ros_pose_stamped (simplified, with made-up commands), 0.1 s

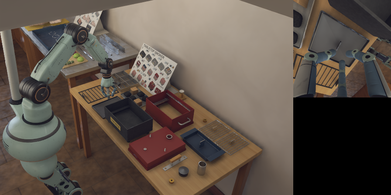R 487 126 109, -2 -9 -100, -100 1 2, 28, tips 0 -27 145, 17 10 145, -17 10 145. Base. Camera -318 -1377 1301, 49 65 -58, 81 -59 2
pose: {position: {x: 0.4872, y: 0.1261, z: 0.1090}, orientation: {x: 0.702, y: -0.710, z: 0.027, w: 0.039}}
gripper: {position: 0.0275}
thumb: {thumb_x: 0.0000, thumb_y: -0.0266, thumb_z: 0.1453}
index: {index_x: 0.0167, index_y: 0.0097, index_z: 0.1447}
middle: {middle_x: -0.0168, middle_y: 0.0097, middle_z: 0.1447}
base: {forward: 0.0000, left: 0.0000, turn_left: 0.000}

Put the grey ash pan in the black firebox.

pose: {position: {x: 0.4899, y: 0.1299, z: 0.0740}, orientation: {x: 0.709, y: -0.704, z: 0.028, w: 0.033}}
gripper: {position: 0.0124}
thumb: {thumb_x: 0.0000, thumb_y: -0.0156, thumb_z: 0.1423}
index: {index_x: 0.0077, index_y: 0.0047, index_z: 0.1407}
middle: {middle_x: -0.0077, middle_y: 0.0047, middle_z: 0.1407}
